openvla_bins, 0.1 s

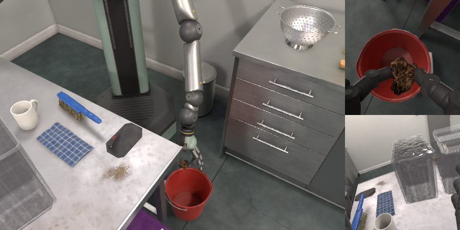R -745 -199 886, 68 58 -45, -72 62 -31, 126, tips 0 -75 145, 23 74 147, 0 74 147, -23 74 147. L 55 219 1339, -6 93 36, -98 -14 17, 23, tips 0 22 145, 23 -78 145, 0 -19 146, -23 -78 145. Camera 1542, -2 -68 -73

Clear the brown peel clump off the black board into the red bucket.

128 128 128 128 128 128 255 128 128 128 128 128 128 128 128 128 128 128 128 128 133 133 128 128 128 17 128 128 128 128 128 128 128 128 128 128 128 128
